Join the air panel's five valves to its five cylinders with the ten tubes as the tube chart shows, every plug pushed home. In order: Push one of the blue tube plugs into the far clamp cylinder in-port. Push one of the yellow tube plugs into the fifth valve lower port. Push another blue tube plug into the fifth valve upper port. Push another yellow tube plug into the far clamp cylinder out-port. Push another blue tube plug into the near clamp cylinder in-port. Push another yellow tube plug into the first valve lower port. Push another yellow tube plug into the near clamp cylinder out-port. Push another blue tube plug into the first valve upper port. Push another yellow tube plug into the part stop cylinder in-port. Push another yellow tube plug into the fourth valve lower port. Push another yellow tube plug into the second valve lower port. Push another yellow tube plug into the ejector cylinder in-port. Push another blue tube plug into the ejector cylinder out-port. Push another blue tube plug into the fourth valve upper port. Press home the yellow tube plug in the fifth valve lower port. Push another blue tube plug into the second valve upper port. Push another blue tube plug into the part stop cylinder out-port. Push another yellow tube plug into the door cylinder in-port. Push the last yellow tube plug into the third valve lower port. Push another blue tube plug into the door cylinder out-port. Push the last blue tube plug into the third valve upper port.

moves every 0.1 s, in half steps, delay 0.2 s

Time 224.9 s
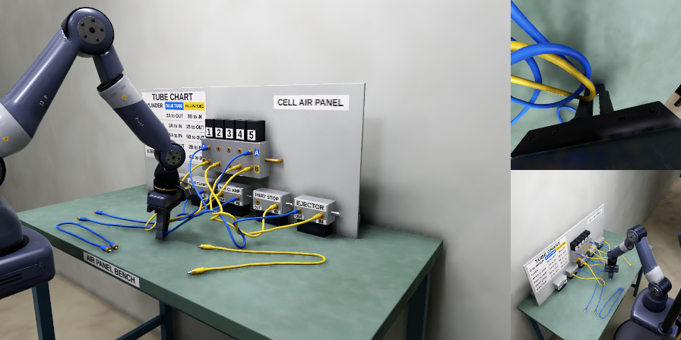C511 R435596493485599503479500402013e407467466

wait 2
R497494488
R496486478
R494472462
R493456452
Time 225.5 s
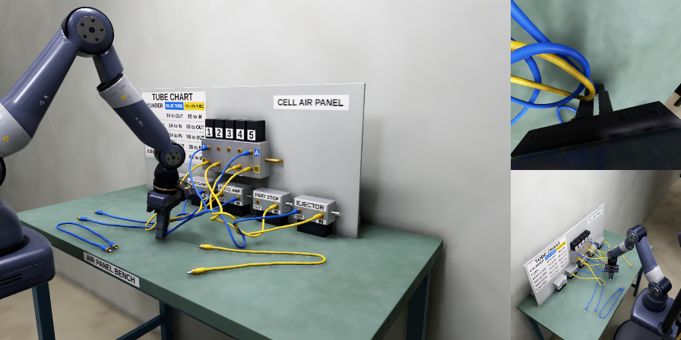C511 R435596493485599503479500402012e406466465

R493434452
R494416460500502500500
R501412472500510502500
R510420479499518506500
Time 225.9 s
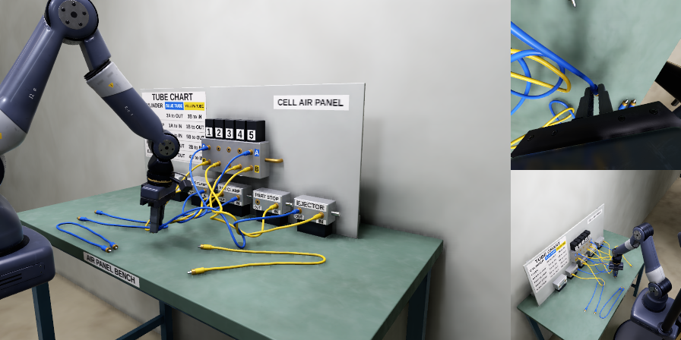C511 R433587484485599504479501402012e400459457

R520444478501532508500
R527470475503542510500
R531490474505546510500
R536498476505546510500
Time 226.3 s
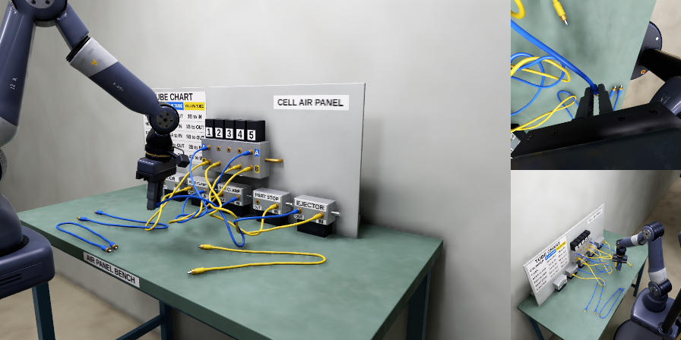C511 R435570478483598507465500406012e392453448

R533494488505546508500
R533482508505544506500
R531468531507546507500
R533460549509552507500
